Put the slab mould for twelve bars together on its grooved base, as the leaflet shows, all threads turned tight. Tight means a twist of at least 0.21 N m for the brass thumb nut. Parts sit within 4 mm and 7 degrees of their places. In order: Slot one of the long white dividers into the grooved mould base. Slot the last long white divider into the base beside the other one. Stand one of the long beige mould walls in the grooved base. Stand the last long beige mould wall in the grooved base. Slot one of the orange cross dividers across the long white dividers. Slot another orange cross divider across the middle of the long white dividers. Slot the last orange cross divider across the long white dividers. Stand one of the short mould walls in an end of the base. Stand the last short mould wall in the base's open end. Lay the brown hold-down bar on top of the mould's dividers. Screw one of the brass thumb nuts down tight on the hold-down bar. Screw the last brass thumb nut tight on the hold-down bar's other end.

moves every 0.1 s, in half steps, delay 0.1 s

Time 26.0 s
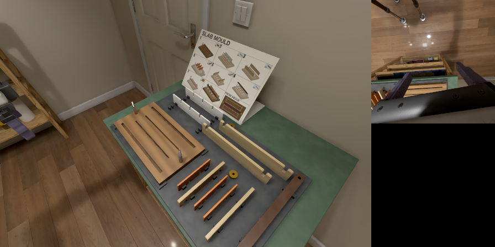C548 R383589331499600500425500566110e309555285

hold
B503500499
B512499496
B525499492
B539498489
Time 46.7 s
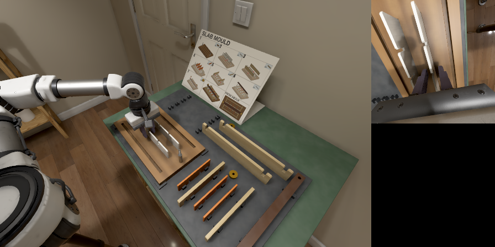C548 R459635360499600502423501436026e371567335

R502474500
R512452498
R532434495
R560438491
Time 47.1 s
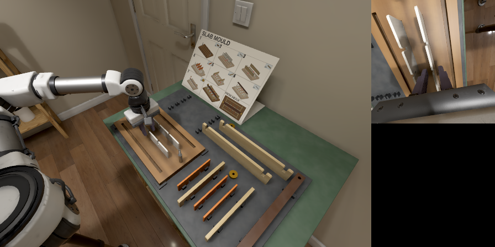C548 R459630360499600502423501436026e372565335

R590460488498500500500
R608484486
R614498484
R614504484500500500500
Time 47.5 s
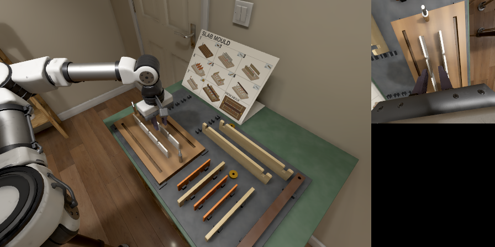C548 R475621357499600501423500436026e386560343

R616504484
R616504484
R614504484500500500500
R614506484
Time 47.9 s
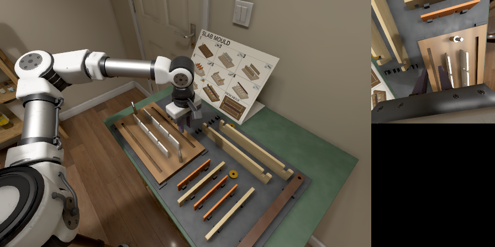C548 R499622354499600501423500436026e408558352

R614506484
R616506484
R614504484
R614504484
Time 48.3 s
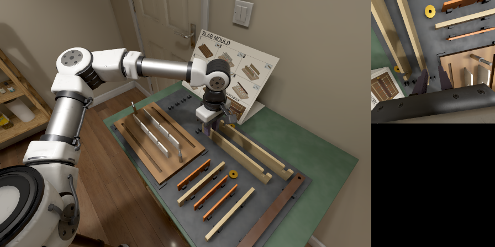C548 R519623351498600501423499436026e431559355

R614506486500500500500
R608506486
R596506488
R574508489500500498500
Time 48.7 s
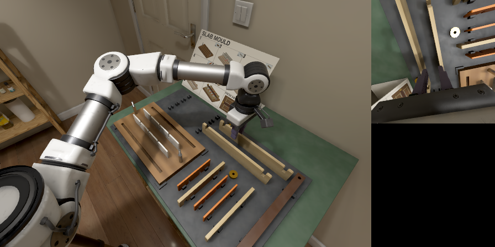C548 R544624347498600501424499436026e454562352

R552514495
R530518497
R514520500
R504516500
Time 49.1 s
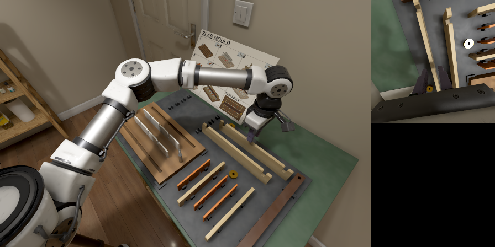C548 R556626345498600501424499436026e466565349

R500512500
R500508500
hold
hold
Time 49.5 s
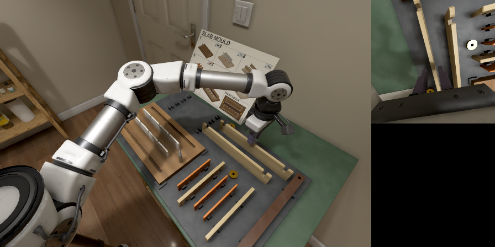C548 R557629345499600501423500436026e466566349

hold
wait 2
R502510498
R502520498
R502532498
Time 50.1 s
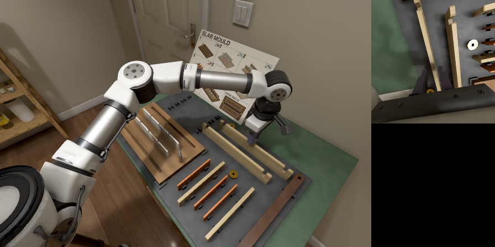C548 R557630345499600501424500436026e466567349

R500534500
R500530500
R500522500
R500512500
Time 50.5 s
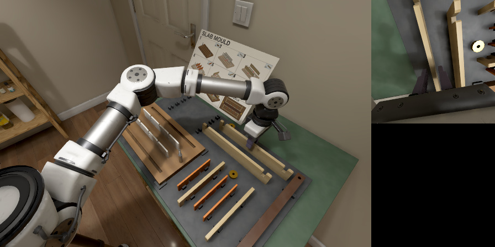C548 R557636345499600501423500436026e467570350

hold
R500500500
R500500500500500500474
hold
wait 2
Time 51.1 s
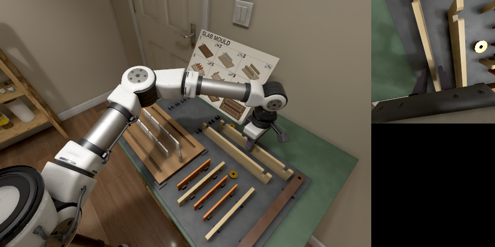C548 R557638345499600501423500436026e467571350

hold
hold
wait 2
R500482500
R498460500
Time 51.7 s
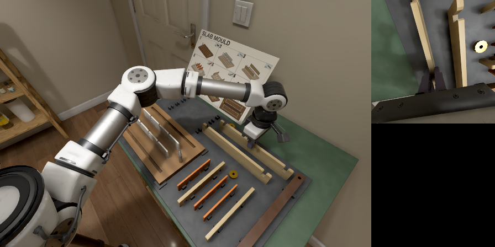C548 R557638345499600501423500436009e467571350

R488430504
R474416512
R444424523
R413450535
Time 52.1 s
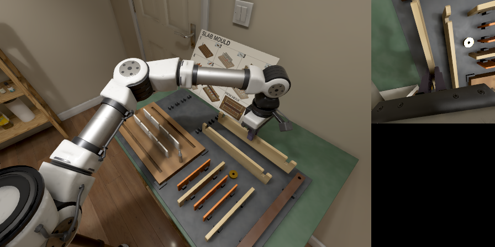C548 R554624347499600501423500436009e464565349

R393478542500500500500
R389492544
R389502544
R389502544
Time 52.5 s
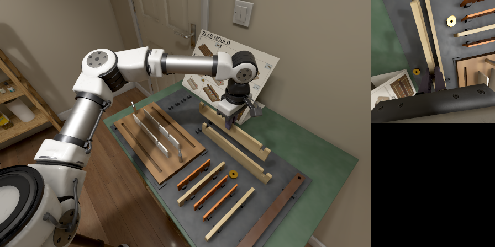C548 R533620355500600501423501436009e445560354

R389504544
R389502544
R389502544
R389502544
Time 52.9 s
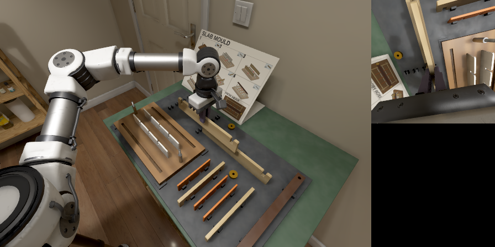C548 R511620364499600501423500436009e423560355

R389502544
R391504544
R401510538
R417518533
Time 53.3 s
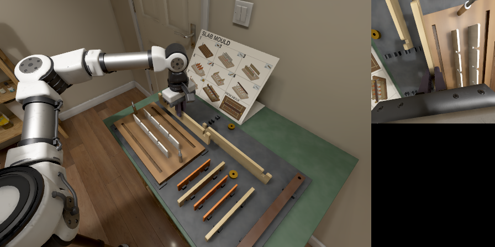C548 R489621373499600501423500436009e403561351

R446528521
R472534512
R490532504
R498522502e498502500
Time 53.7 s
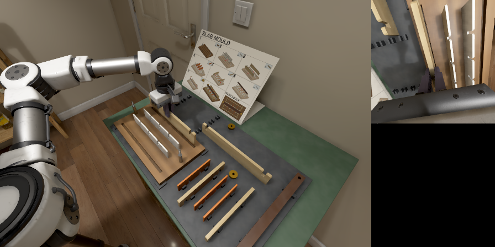C548 R479627377499600500423499436009e393564348

R500514500
R500510500
hold
hold
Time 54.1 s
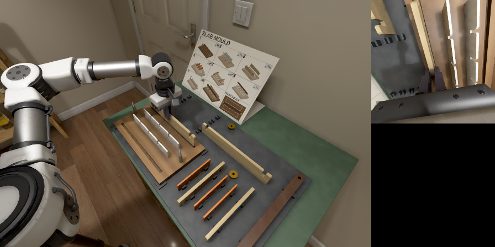C548 R479630377499600501423499436009e393565348

hold
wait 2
R500502500502500502500
R500506500504500502500
R500512500504500502500
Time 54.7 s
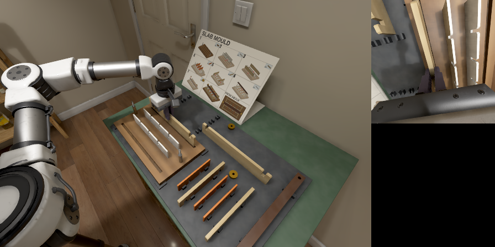C548 R479630377498600501423499436009e393565348

R500512500
R500510498
R502506498
R502506498
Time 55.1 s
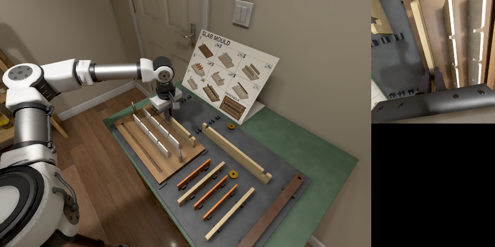C548 R479633377497600503423500436009e393565349

R502508500498500498500
R500510500
R500512502498500496500
hold
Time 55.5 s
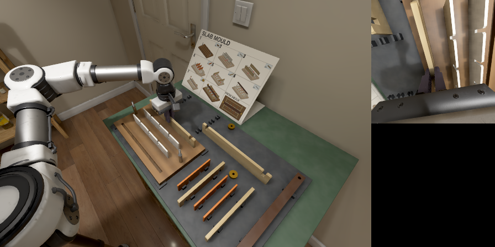C548 R479634377498600502423500436009e393566349

hold
hold
R500502500500500500517
hold
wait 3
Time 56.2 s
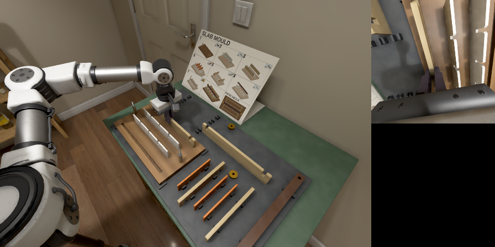C548 R479635377499600501423500436010e393567349

hold
R500490500
R500476500
R506456498
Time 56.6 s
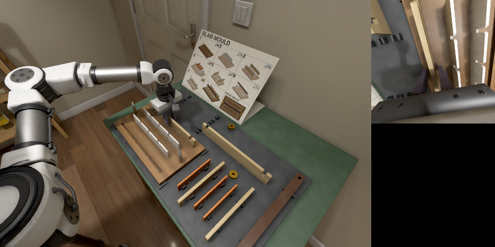C548 R479635377499600501423500436026e393567349

R516438490
R538442477
R569466461
R591492448
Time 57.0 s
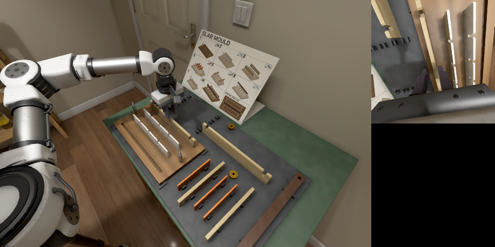C548 R482624375499600501424500436026e395562348

R599504444
R597504444
R597502444
R597502444
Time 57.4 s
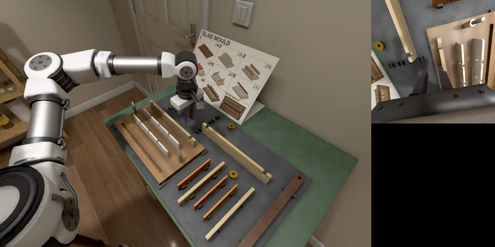C548 R501623364499600501423500436026e411560353

R597504446
R597504446
R597502446
R589502448500500500500
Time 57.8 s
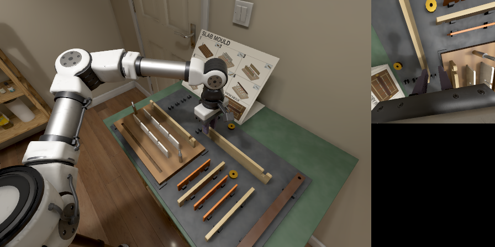C548 R520624353499600501424500436026e430560355

R577502455
R557506467
R538514479
R522520488
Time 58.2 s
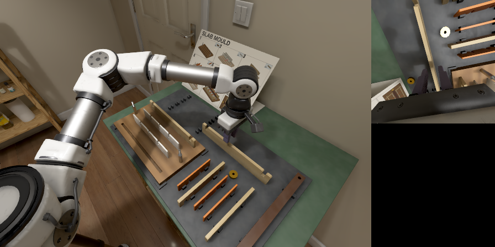C548 R536625343499600502424500436026e446560354

R510520494
R504514498
R500510500
R500506500
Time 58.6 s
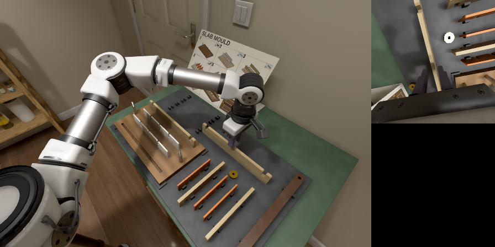C548 R539628342499600501424500436026e449562354

hold
hold
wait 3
R500512500
R500522500
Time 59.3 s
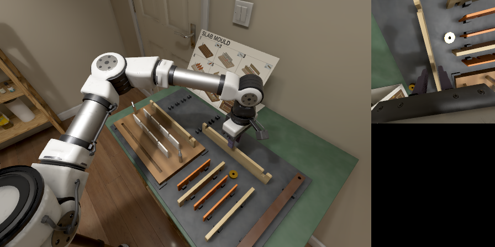C548 R539629342499600502423500436026e449563354

R500534500
R500536500
R500532500
R500522500
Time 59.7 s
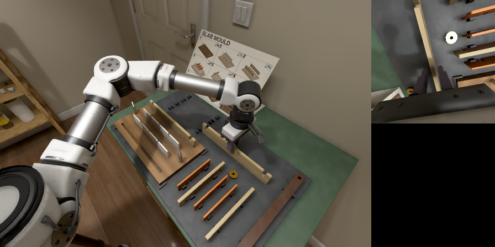C548 R539635342499600502423500436026e450565354

R500512500
hold
hold
R500500500500500500474
